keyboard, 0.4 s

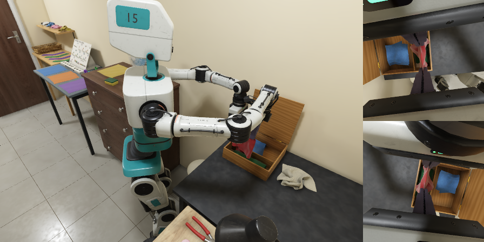R 369 678 824, -6 100 4, 63 1 78, 2. L 297 691 886, 5 100 -4, -63 0 -77, 3. Base. Camera 883, 0 58 82, 100 0 0

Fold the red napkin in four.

R> d9 f30 s5 e3 x2 L> d12 f28 s1 e3 x2
